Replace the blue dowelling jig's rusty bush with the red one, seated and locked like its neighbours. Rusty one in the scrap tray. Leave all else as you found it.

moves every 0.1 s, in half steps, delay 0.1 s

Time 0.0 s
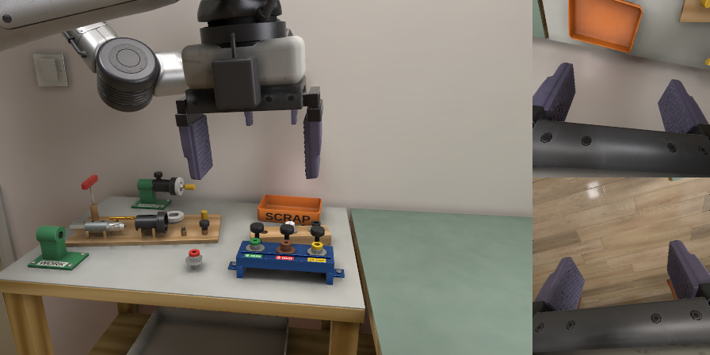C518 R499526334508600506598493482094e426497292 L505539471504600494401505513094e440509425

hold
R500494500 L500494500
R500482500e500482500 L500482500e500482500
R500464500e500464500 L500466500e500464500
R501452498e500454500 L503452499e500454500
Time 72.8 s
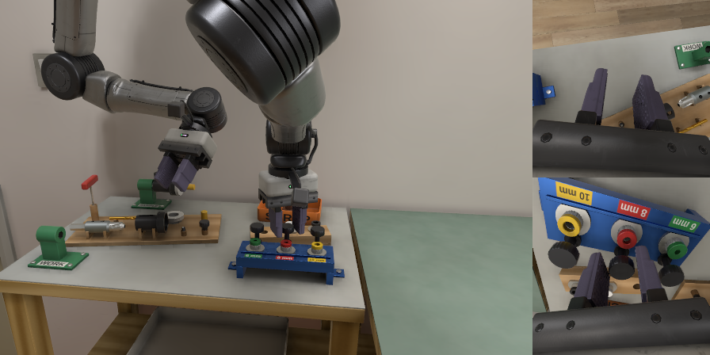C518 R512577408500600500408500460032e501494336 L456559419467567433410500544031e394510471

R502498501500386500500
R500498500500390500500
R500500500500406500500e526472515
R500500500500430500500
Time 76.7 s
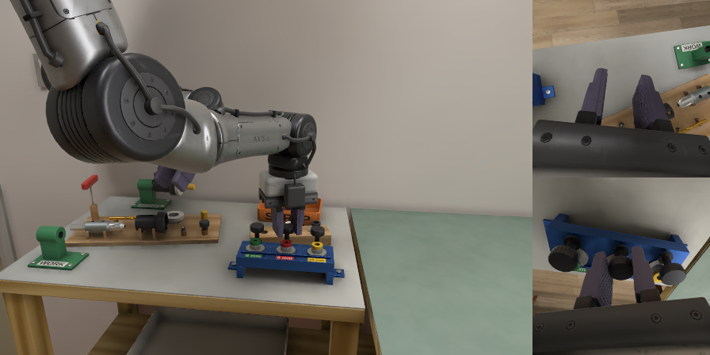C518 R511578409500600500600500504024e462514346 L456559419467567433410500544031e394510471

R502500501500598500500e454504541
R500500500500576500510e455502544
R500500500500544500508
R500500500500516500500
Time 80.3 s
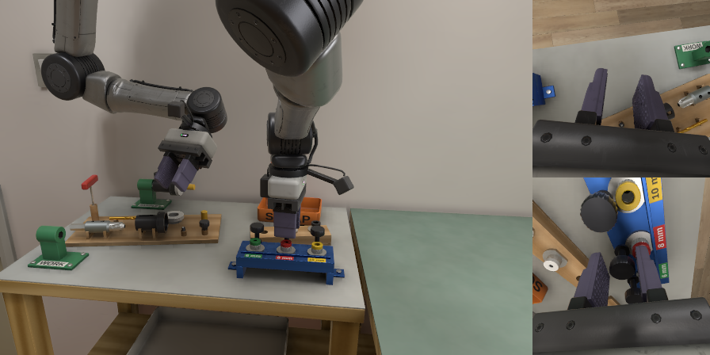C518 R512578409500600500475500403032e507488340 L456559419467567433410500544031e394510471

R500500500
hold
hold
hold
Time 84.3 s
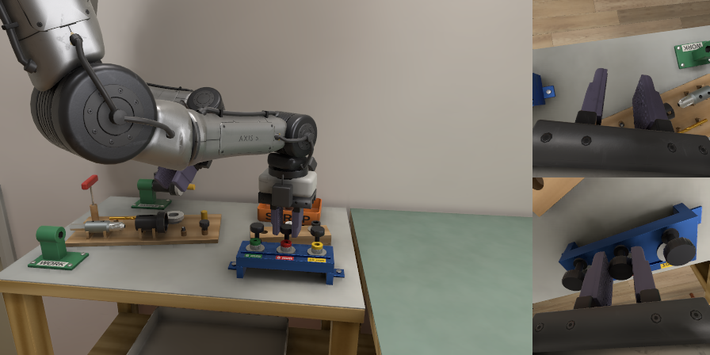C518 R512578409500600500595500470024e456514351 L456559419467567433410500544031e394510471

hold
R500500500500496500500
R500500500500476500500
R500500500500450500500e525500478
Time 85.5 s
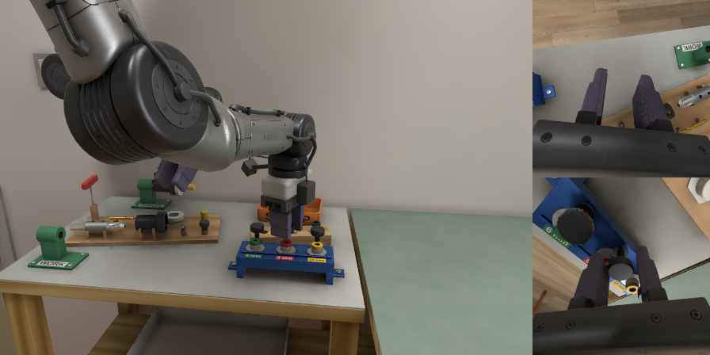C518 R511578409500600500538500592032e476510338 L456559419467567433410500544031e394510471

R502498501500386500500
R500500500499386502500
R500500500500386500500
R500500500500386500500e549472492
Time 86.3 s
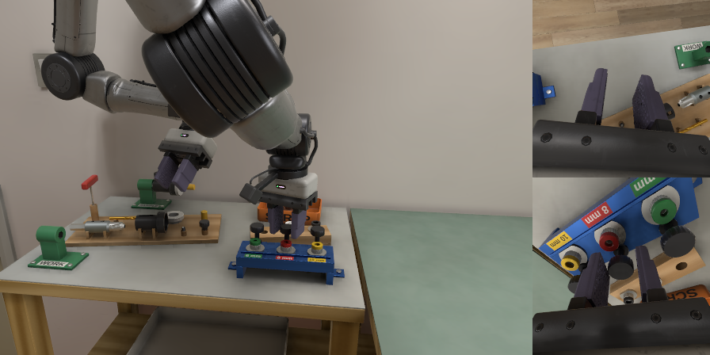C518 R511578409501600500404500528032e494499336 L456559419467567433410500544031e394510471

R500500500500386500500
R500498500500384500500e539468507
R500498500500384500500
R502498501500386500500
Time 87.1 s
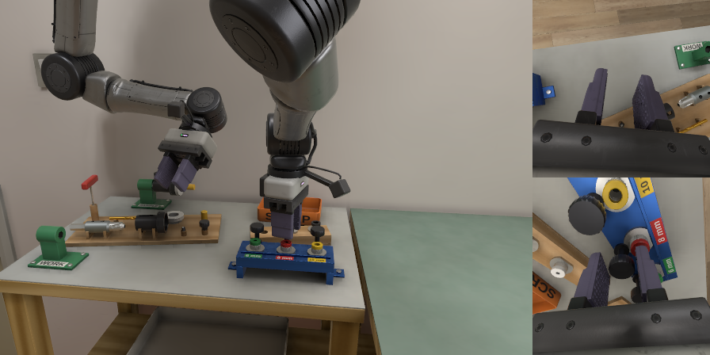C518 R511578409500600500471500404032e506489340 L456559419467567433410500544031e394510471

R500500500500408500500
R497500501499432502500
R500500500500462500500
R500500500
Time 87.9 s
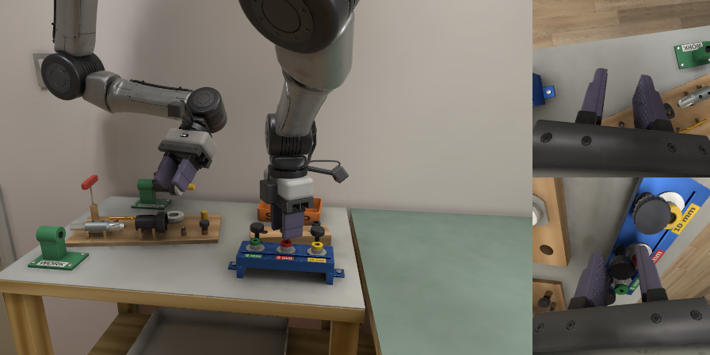C518 R511578409501600500542500409032e511483343 L456559419467567433410500544031e394510471

hold
hold
hold
hold
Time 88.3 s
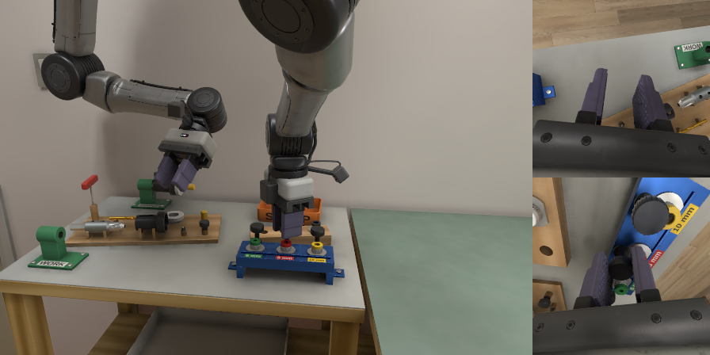C518 R512578408501600500542499409024e511483343 L456559419467567433410500544031e394510471

hold
R499500502502532501500
R499500502502566501500
R499500502502592501500
R499500502502606501500e481524485
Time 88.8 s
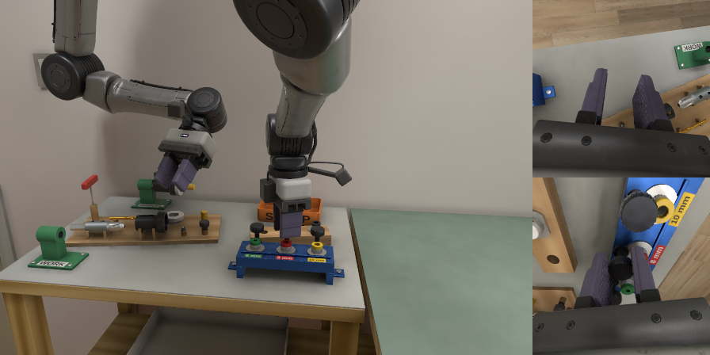C518 R512578408500600500520499402024e509485342 L456559419467567433410500544031e394510471

R499500502502612501500
R499500502502614501500
R499500502502616501500
R499500502502616501500
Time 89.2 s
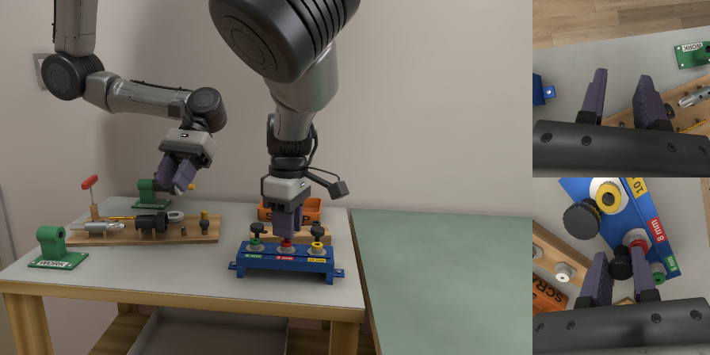C518 R512578408500600499444499417024e504490339 L456559419467567433410500544031e394510471

R499500502501614498500
R499500502501614498500e468526493
R501500503501614498500
R501500503501616498500
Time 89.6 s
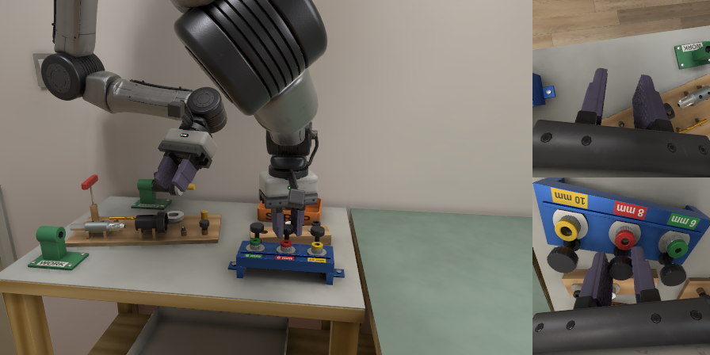C518 R511578408500600499400500497024e496498336 L456558419467567433410500544031e394510471

R501500503501614498500
R501500503501614498500
R501500503501614498500e462524503
R501500503501616498500
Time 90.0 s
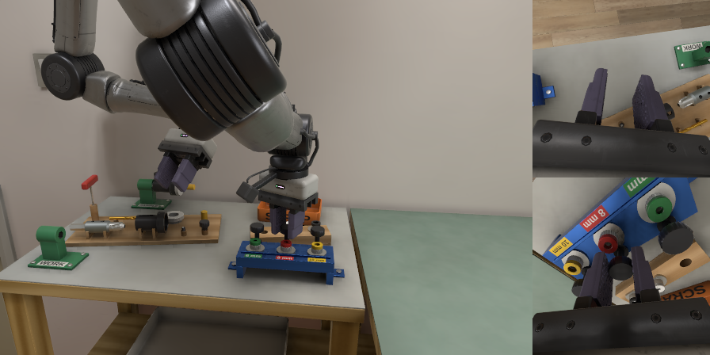C518 R511578408499600500423500564024e489503336 L456559419467567433410500544031e394510471

R501500503498614499500
R501500503498614499500
R501500503498614499500
R501500503498614499500e456520518
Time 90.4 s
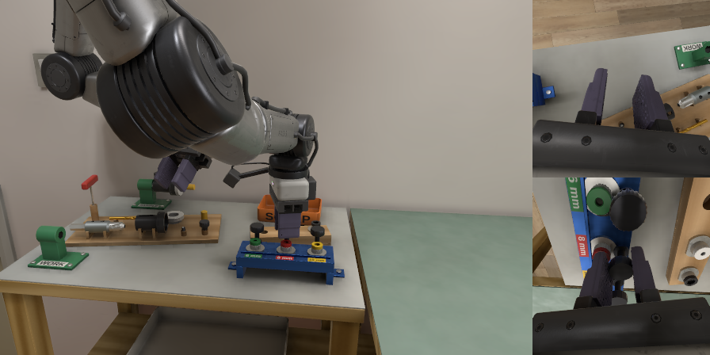C518 R511578408500600500507500600024e477509338 L456559419467567433410500544031e394510471

R502500501500616500500
R502500501500616500500
R502500501500616500500
R502500501500612500500e455510530
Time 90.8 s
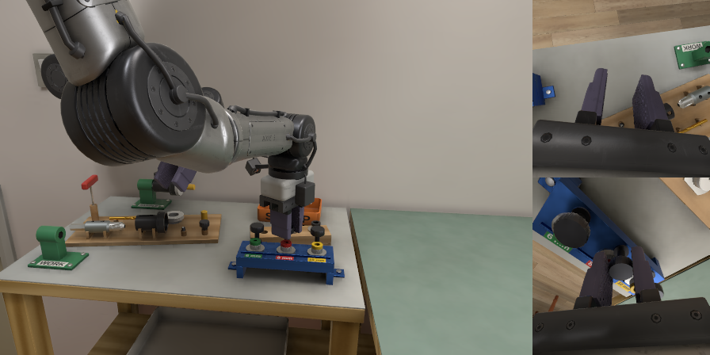C518 R511578408500600500572500570024e469512341 L456559419467567433410500544031e394510471

R500500500500600500500
R500500500500582500500
R500500500500548500500
R500500500500518500500
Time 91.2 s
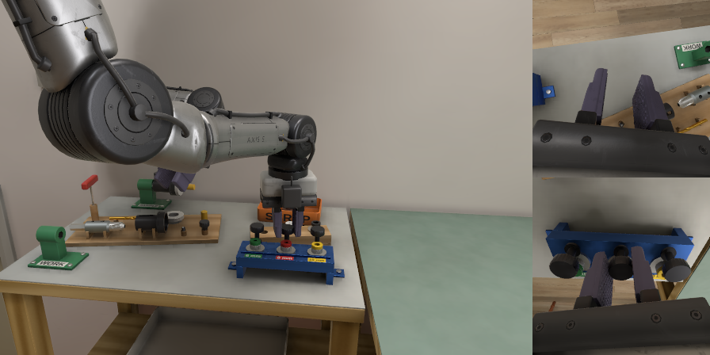C518 R511578409500600500600500500024e460514348 L456559419467567433410500544031e394510471

hold
hold
R500500500500526500500
R500500500500550500500e484500516
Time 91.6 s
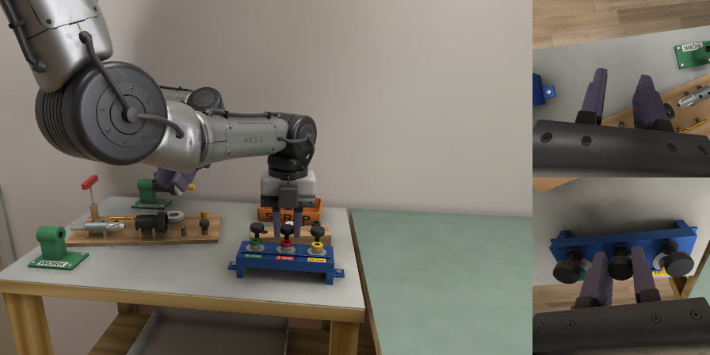C518 R511578409500600500600500496024e459514348 L456559419467567433410500544031e394510471

R500500500500540500500
hold
hold
R500500500500500500510
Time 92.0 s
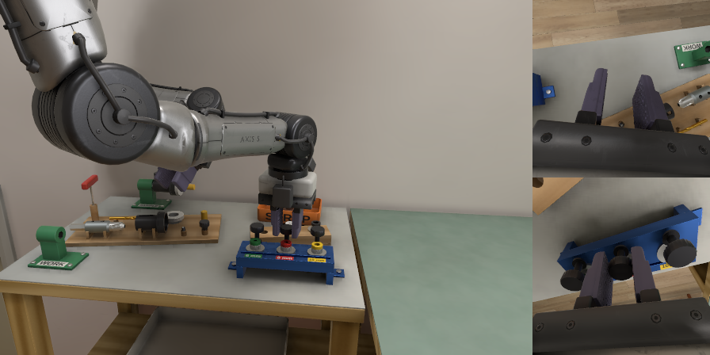C518 R512578409500600500596500472024e457514350 L456559419467567433410500544031e394510471

R500500500500500500508
hold
hold
hold
hold
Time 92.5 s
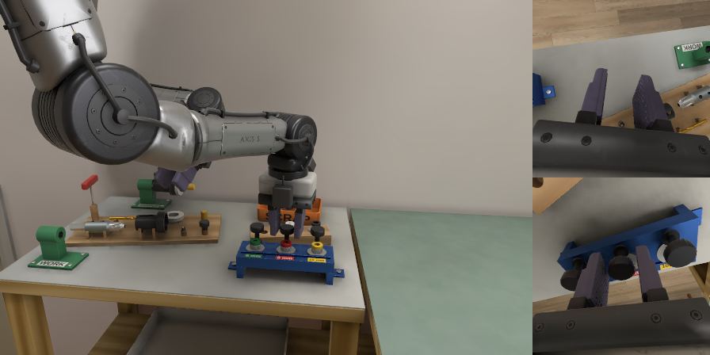C518 R512578408500600500596500472034e457514350 L456559419467567433410500544031e394510471

R500500500500494500500
R500500500500458500500
R500500500500420500500
R502500501500398500500e547494464
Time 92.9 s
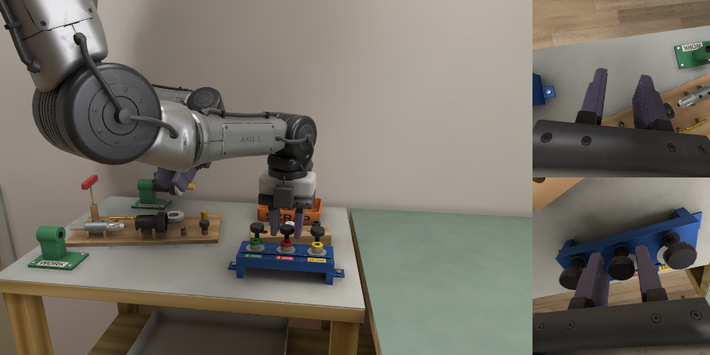C518 R511578409500600500600500492032e460514348 L456559419467567433410500544031e394510471

R502500501500388500500
R501500498499386502500
R498500499499386502500
R500498500502386501500e553484473
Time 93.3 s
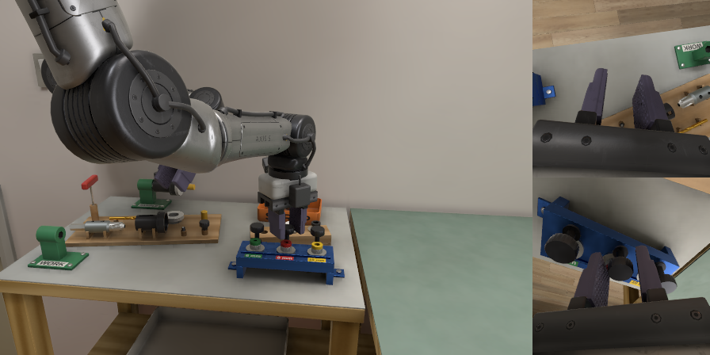C518 R512578409500600500581500558032e468512343 L456559419467567433410500544031e394510471

R500498500502386501500
R501500498500390500500
R500500500500402500500 L500500500
R500500500499440502500
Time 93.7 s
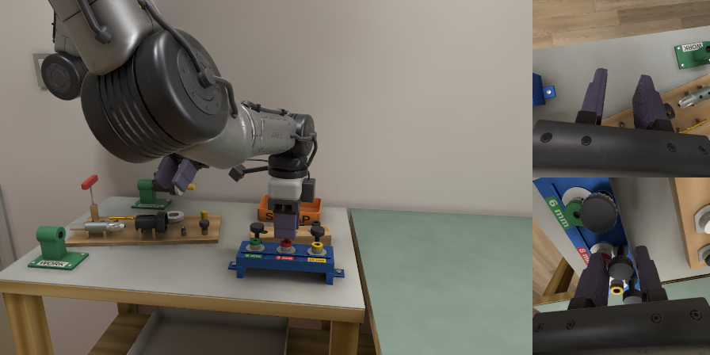C518 R511578409500600500504500600032e480508337 L456559419467567433410500544031e394510471

R500500500500478500500
R499500502500496500500
R500500500500500500484
hold
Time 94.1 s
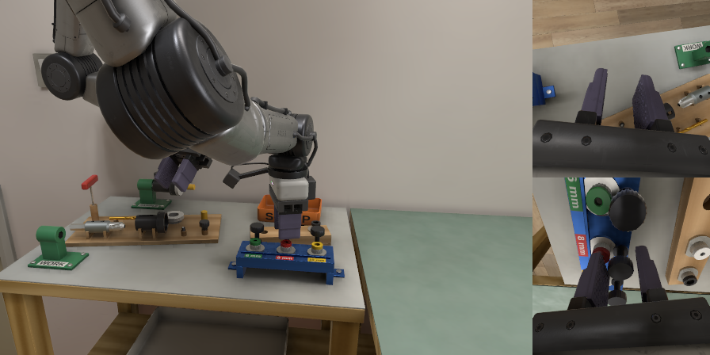C518 R511578409500600500485500599032e481507337 L456559419467567433410500544031e394510471

hold
hold
hold
hold
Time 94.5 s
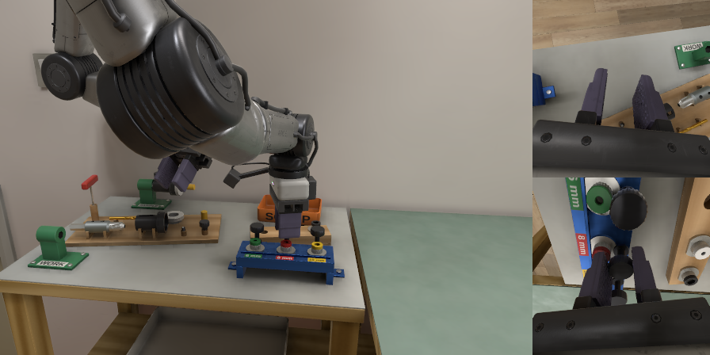C518 R512578408500600500486500599025e481507337 L456559419467567433410500544031e394510471

hold
hold
R499500502500538500490e489506502
R499500502500572500500
R499500502502558501500
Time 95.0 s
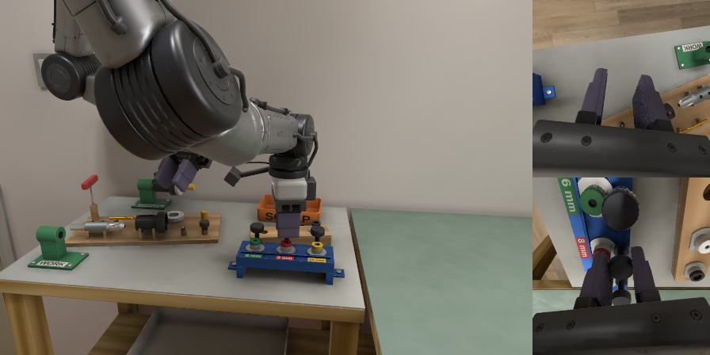C518 R512578408500600499503501600024e480508337 L456559419467567433410500544031e394510471

hold
hold
hold
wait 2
R499500502500526500500
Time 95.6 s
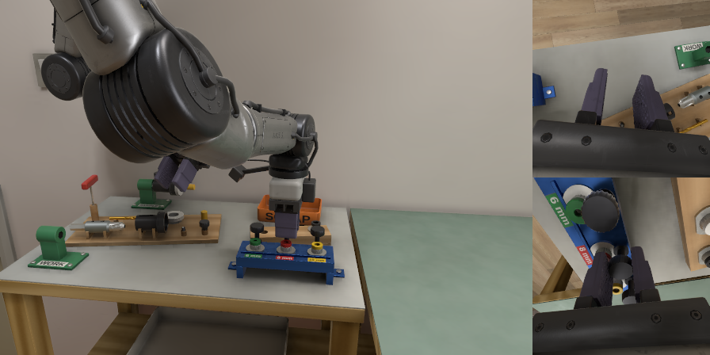C518 R512578408500600499520501598024e477509338 L456559419467567433410500544031e394510471

R499500502500552500500
R499500502500564500500
R499500502500560500500e477508508
R499500502503540499500
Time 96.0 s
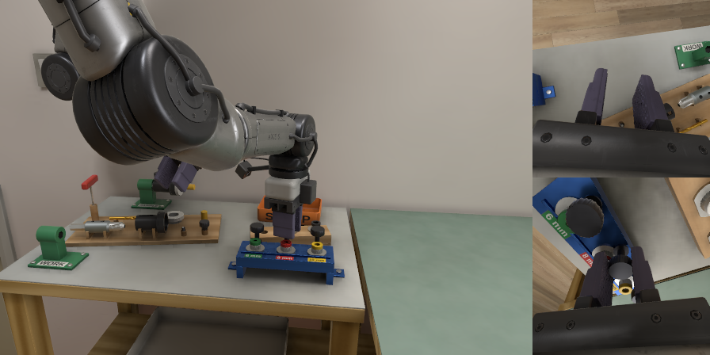C518 R512578408500600499546501589024e473511340 L456559419467567433410500544031e394510471

hold
hold
R499500502500504500512
hold
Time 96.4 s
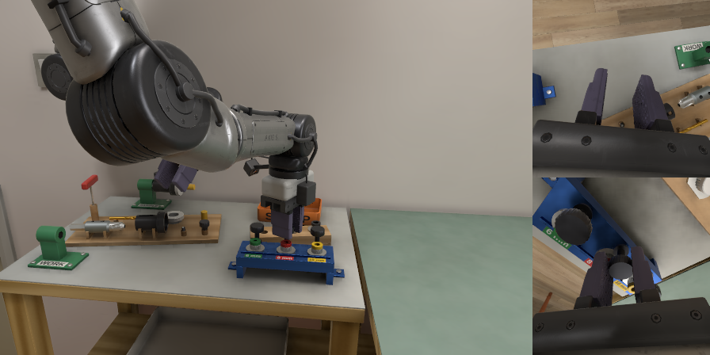C518 R512578408500600499560501580024e472511340 L456559419467567433410500544031e394511471

hold
hold
hold
R500494500
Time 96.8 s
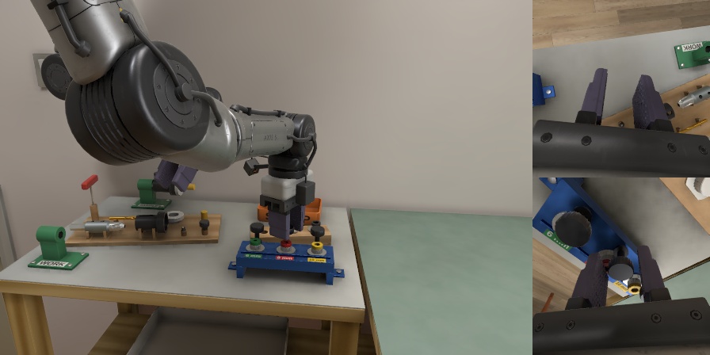C518 R511578409500600499561501579036e472511340 L456559419467567433410500544031e394511471

R500486500
R501470496
R500458490
R499452484
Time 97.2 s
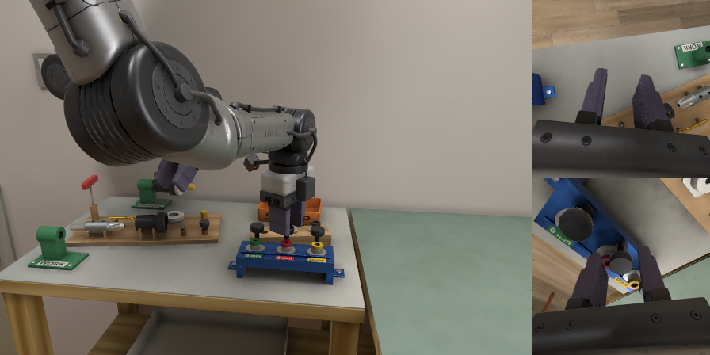C518 R511575408500600499561501579036e472511339 L456559419467567433410500544031e394511471

R496456481
R496466481
R496478485
R498490492
